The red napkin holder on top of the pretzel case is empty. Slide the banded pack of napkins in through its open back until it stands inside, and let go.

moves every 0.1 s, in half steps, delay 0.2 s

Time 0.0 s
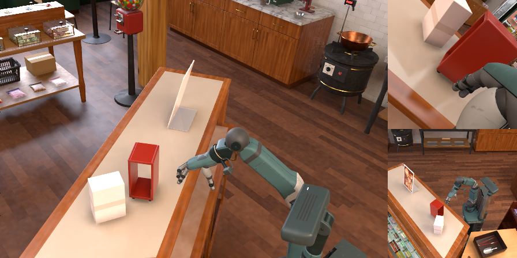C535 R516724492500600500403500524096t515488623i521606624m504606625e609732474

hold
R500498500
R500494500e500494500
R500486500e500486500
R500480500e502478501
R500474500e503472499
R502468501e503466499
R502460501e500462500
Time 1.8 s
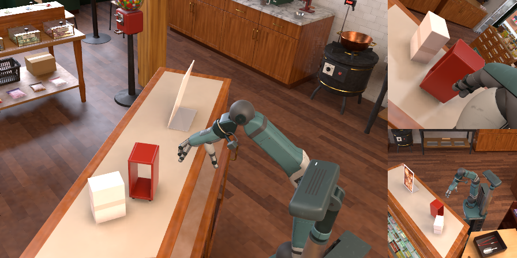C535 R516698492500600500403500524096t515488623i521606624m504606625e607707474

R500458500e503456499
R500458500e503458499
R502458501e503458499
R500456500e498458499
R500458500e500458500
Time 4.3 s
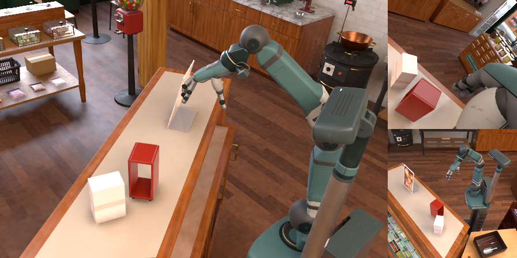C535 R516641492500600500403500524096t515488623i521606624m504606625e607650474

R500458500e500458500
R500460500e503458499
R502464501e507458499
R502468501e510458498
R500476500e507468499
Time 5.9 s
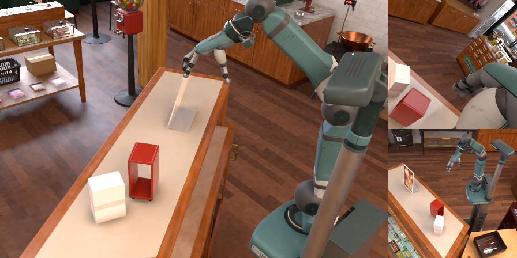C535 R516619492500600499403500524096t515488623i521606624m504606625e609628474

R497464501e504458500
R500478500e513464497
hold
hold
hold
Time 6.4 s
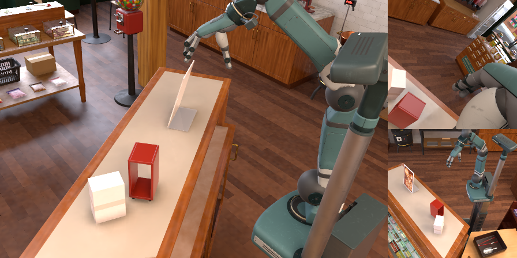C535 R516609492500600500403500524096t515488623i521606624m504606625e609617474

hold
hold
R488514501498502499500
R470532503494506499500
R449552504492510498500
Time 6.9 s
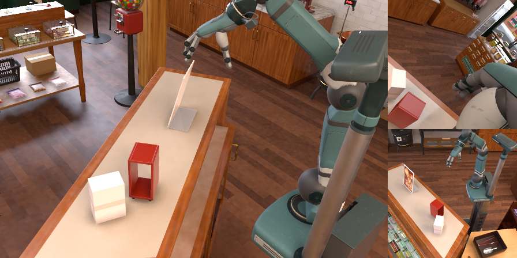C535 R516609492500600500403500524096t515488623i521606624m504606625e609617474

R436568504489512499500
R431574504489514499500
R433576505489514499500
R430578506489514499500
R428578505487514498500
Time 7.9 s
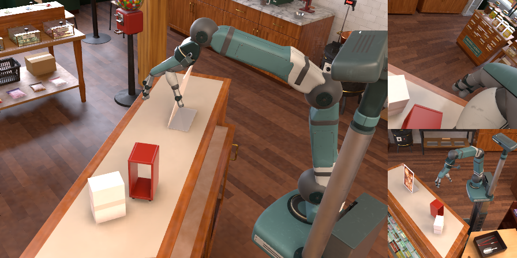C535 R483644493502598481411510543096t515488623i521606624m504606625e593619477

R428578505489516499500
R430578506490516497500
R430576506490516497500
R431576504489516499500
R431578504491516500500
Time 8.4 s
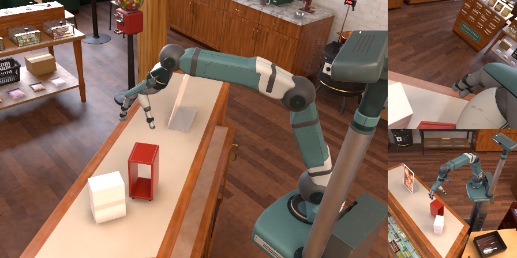C535 R465665494501595470418518555096t515488623i521606624m504606625e576624480

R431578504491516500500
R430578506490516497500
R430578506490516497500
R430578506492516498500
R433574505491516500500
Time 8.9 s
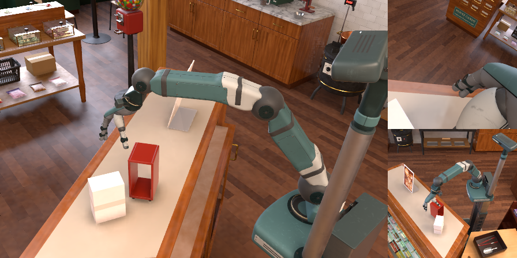C535 R446686494498592462428525564096t515488623i521606624m504606625e557636483

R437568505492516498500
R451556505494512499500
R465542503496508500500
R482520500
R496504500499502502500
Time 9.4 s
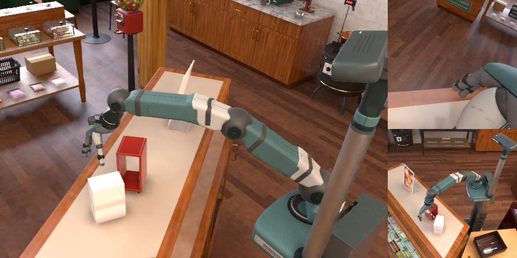C535 R428705495495589455438532571096t515488623i521606624m504606625e540656486

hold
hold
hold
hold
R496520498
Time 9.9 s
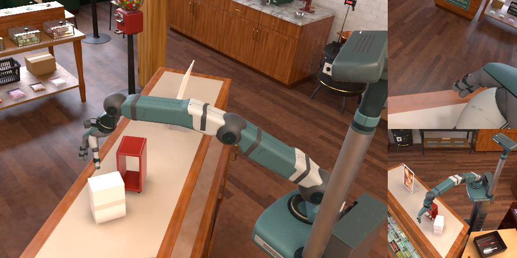C535 R426708495494589454439533572096t515488623i521606624m504606625e537660486

R491540496
R487554496500498500500
R485560495
R485562495
R487558491500498500500
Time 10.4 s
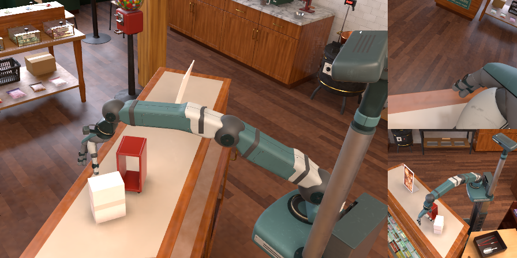C535 R424715495494589454439533572096t515488623i521606624m504606625e536663486

R491542482
R497524474500496500500
R503510466500494500500
R505502462500494500500
R508500462500494500500
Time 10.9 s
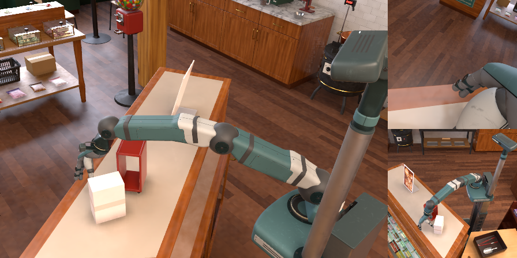C535 R421728491495589454437533570096t515488623i521606624m504606625e533668484

R511498461500494500500
R515498461500496500500
R517498461500496500500
R518500464500494500500
R517500470
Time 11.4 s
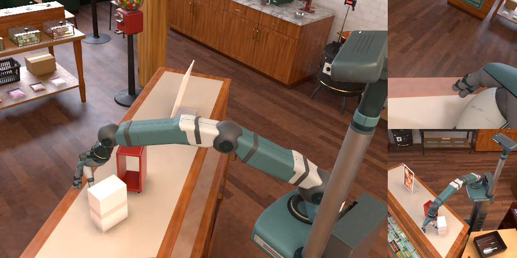C535 R424728480498589454434533567096t515488623i521606624m504606625e535663480

R513500482500498500500
R505498494
hold
hold
R497484510
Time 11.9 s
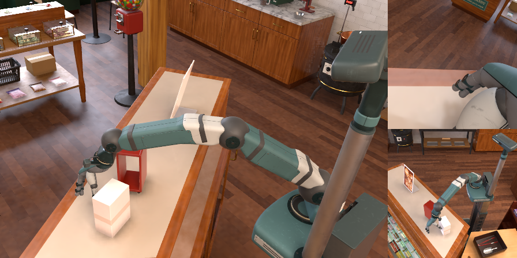C535 R427728474499589454431533565096t515488623i521606624m504606625e538658477

R499462520500502500500
R506440528500504500500
R516426530500504500500
R529422519501500503500
R538430496504494506500
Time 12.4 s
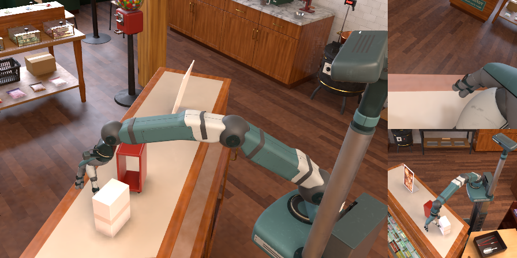C535 R427721478498589454432533566096t515488623i521606624m504606625e539656479

R549452460506482510500
R555474429511474514500
R557486417510470516500
R553494419510472516500t500504501i500495501m500495500
R534516436506478510500
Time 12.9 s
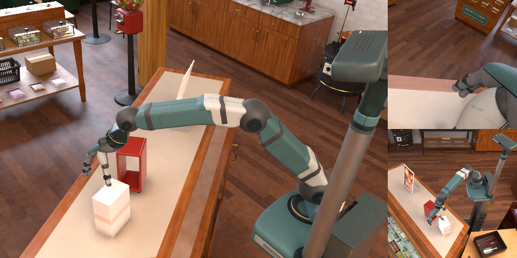C535 R438706472496591458424524560096t515488623i521606624m504606625e552640476

R511536454504486504500i500495501m500495500
R494546471t500504501m500499500
R492544480500498500500t500507501i500496501m500499500
R496526489t500503501i500499500m500499500
Rt500504501i500497500m500498500
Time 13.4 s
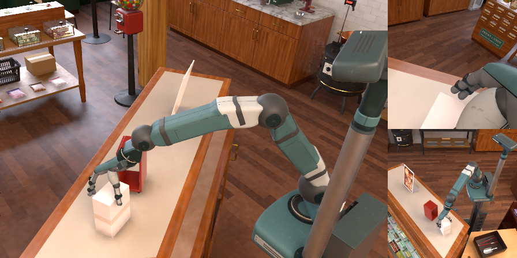C535 R445711458495592462413514546093t515492624i521600626m504601625e559634471

R503498499500500500500t500498499i500502499
R500500500t500497499i500496500m500494500
Ri500489500m500488500
Rm500488500
Ri500490500m500488500
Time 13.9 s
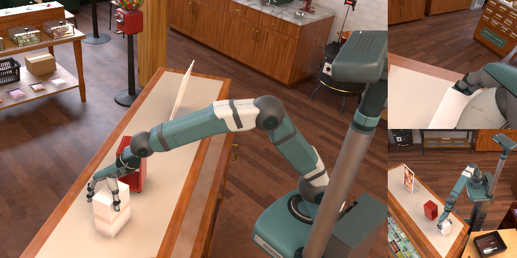C535 R445715456495592462412514546087t516495625i521597625m504598625e558635471

Rt500505501i500502500m500501500
Rt500510501i500501500m500501500
Ri500501500
hold
Ri500498500m500499500
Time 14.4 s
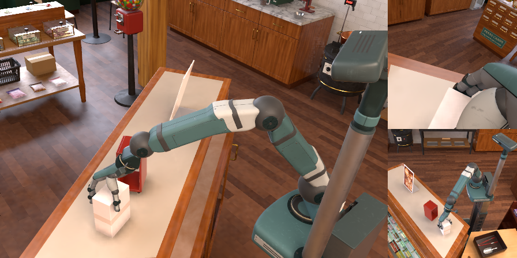C535 R445715456495592462412514546075t515497625i521588626m504588625e558635471

Rt500502500
Ri500498500m500498500
Rt500502500
Rm500498500
Rt500502500i500498500
hold
Rt499502500m500498500
Rt499503500
Ri500498500
R504498497504494500500m500498500
R507498495508486497500i500497500m500497500
R511498492513478495500
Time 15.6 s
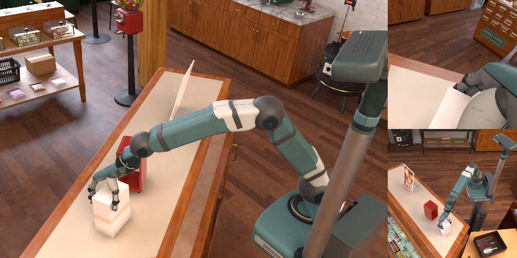C535 R445715457495592462412514546065t515505625i521584626m504586625e558635471

R512498490517472493500t501503500
R514498489519470494500
R516498490519468494500
R518498491518468495500
R518498491518468495500
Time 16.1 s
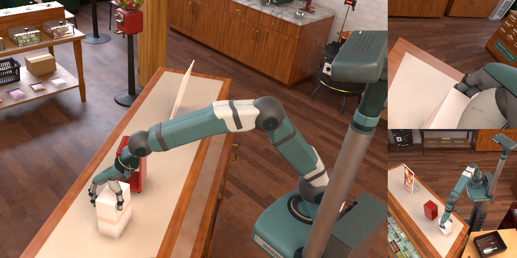C535 R448715455507597476404513526064t516505625i521584626m504585626e558635470

R517500493517466497500
R519500494519466498500
R521500495518468500500
R520500496516470499500
R514500498513476500500
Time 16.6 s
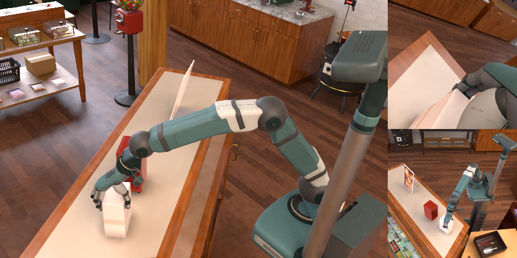C535 R453715454513599496401513498064t516505625i521584626m504584626e559634469

R510500498509482500500
hold
R503500499
Rt499504500i500496500
hold
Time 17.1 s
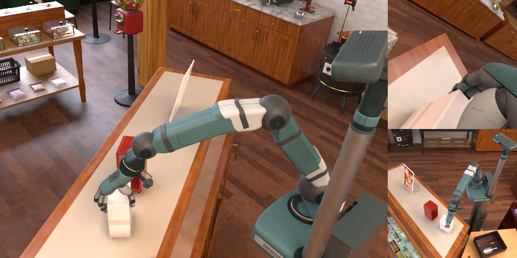C535 R456715454512599506402513483064t516505625i521584626m504584626e561633468

Rt499507500i500494499m500497499
Rt500520499i500486499m500493499
Rt501534495i499477496m500488497
Rt502539493i499474495m500487497
Rt503539492i499471495m500484497
Rt503539491i500471494
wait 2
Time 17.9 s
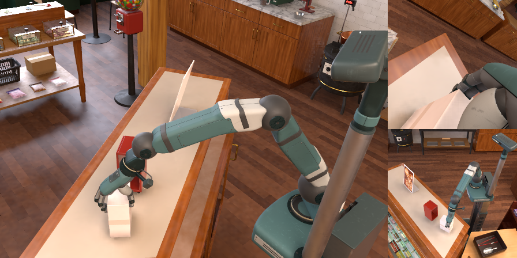C535 R456715454512599506402513483058t515509625i521583625m504582625e561633468

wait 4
R502500501
hold
hold
R502486501504492500500
R503474504507488499500
R504464511508486497500
R506462523508490497500
R511474546504500500500
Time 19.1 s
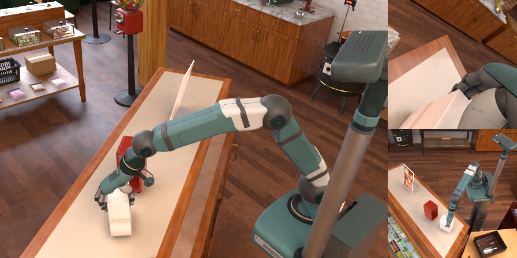C535 R456712454512599509403514479058t516509624i521583625m504582625e562632468

R516488566502508501500
R514496567502510501500
R508500551501508498500
R501500530
R499500511
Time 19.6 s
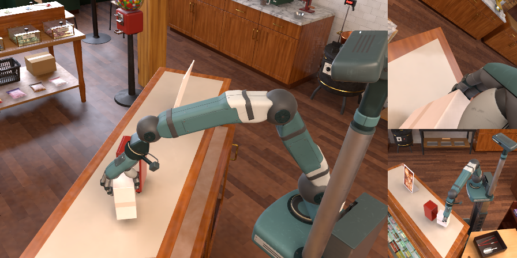C535 R459707466512598513403515480058t516509624i521583625m504582626e565630472

R500500504502500501500
hold
hold
hold
hold
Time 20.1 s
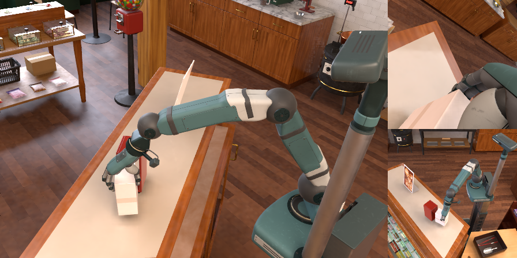C535 R459707470513598513403515482058t516509624i521583625m504582626e565630473

R501498507499502502500
R502496514498506504500
R500498518498506504500
R500500518498506504500
R500504518
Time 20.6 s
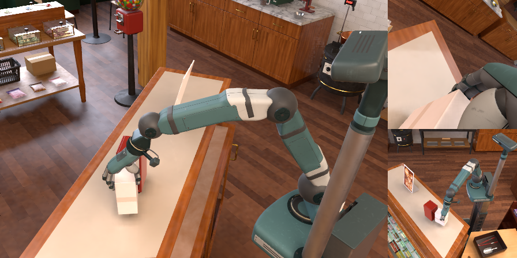C535 R459707471512598512402514483058t516509624i521583625m504582626e566629473

R501506516500502500500
R500508518500502500500t503538492i499471494m501484496
R500506518502502501500
R500502518502502501500
R500500518500504500500
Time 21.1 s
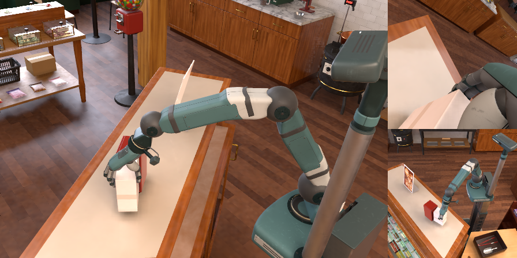C535 R459708475511599511402513487058t516509624i521583625m504582625e566629475

R499498520
R499498520500502500500
R499498515500502500500
R501498507
hold
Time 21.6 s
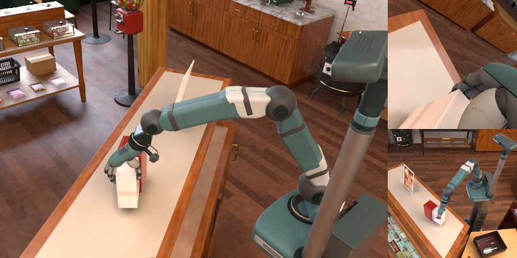C535 R458709480511599511401513489058t516509624i521582625m505582625e566629476

hold
R497498510500504500500
R496496518497508501500
R496496522497512501500
R496496522497512501500
R497496525497512501500
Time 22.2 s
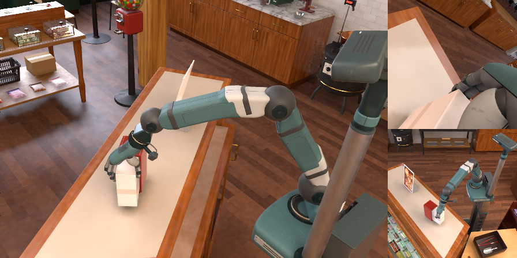C535 R458709482512599510401512493058t516509624i521582625m505582625e565630477

R496496527497510501500
R497498532500508500500
R500498536502506501500
R502500537502504501500
R504500533502504501500t504539492
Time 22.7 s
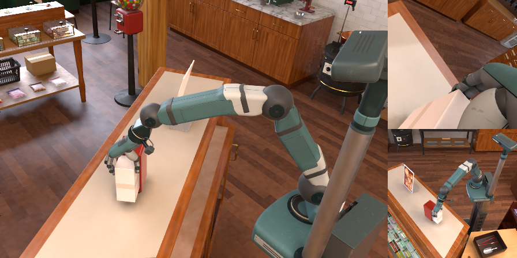C535 R457708488512599506401512502058t516509624i521582625m505582625e564630479

R503500521
hold
hold
hold
R502500501t501520498i499485498m500492498
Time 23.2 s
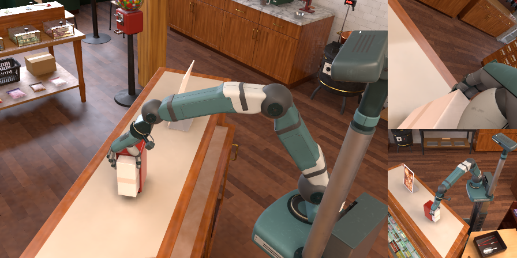C535 R457708494511599506401511505058t517509625i521582625m505582625e564631481

Rt499500500i500499500m500499500
Rt500498500i500502500m500502500
Rt500497500i500504500m500504500
Rt500492500i500510500m500510500
Rt500487499i500517499m500516499
R499500502t499491500i500510500m499511500
Rt499497500
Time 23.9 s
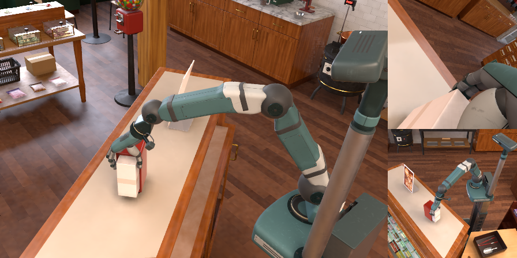C535 R457708494511599506401511505069t516503625i521588625m505587626e565630481

Ri500498500
hold
R500500491500498500500
R498500472500494500500
R496500458500492500500
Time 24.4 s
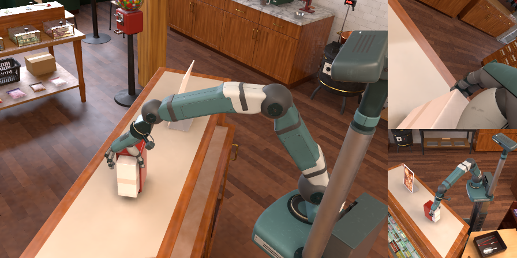C535 R457708494511599506401511505087t516496624i521597625m504598626e564631481

R494500453500490500500
R493506461503488499500
R487516476507484499500
R485522486510480498500
R485524490510478498500
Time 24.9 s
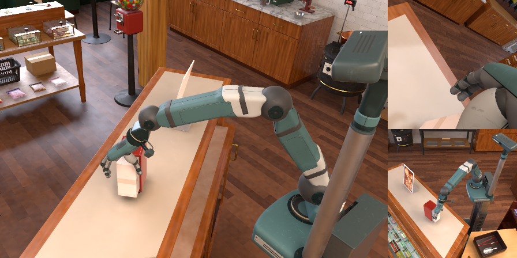C535 R455709485511599509401512495087t516496624i521597625m504598626e564631478

R487524491512480499500
R486524493511480501500
R486524493511480501500
R484524492512478499500
R485524490512478499500
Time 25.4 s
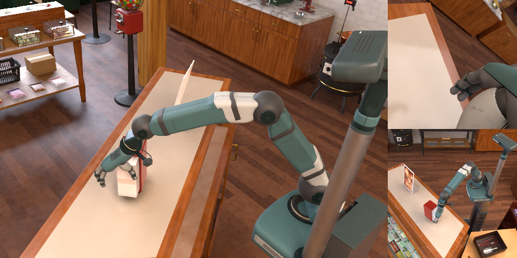C535 R451716483509597521404514478087t516496624i521597625m504598626e558634477

R485524490511480501500
R487524494509480500500
R488522496509482500500
R490516502507488499500
R496508513
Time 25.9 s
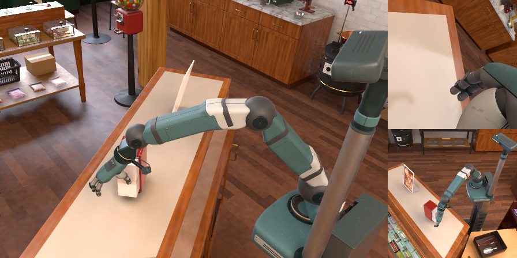C535 R447722481505595532410518461087t516496624i521597625m504598626e554639476

R500502522502502501500
R502500528
R502500528500504500500t499501500
R503500526500504500500
R503500526500504500500
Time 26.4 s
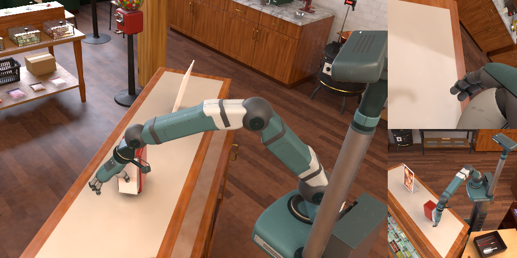C535 R446724486504594535410518459087t516496624i521597625m504598626e552640477

R503500526500506500500
R501500521
Rt500499500
hold
hold
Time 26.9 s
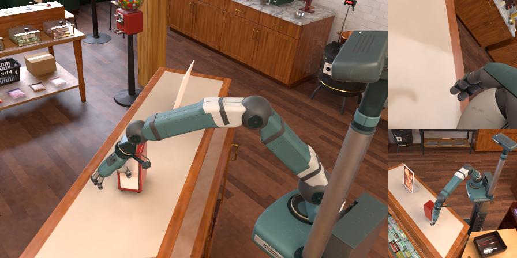C535 R446724492505594534409519463085t515497625i521597625m504598626e552640479

R502498501
R501498498t500494499i500506500m500506500
R498500481500496500500t500491499m500508500
R496498458500492500500i500506499
R495482437500490500500i500503499
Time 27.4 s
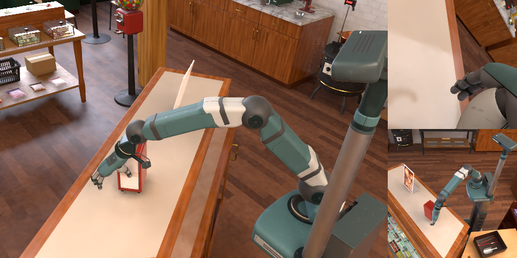C535 R446724491505594534409519463093t515493624i522601625m504601626e552640479

R494462426500488500500
R494440430500488500500
R495430442500490500500
R496438458500494500500
R499454470500496500500
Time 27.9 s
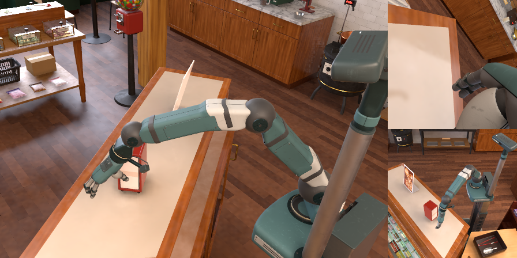C535 R445714475501594535413519454096t515487623i522605624m504606626e553639474

R499476484
hold
R501500498500500500500
R500500500
hold
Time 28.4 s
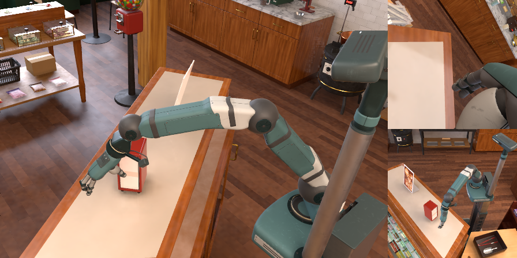C535 R444706469500594535415518451096t515487623i522605624m504606626e554638472

hold
hold
hold
hold
hold
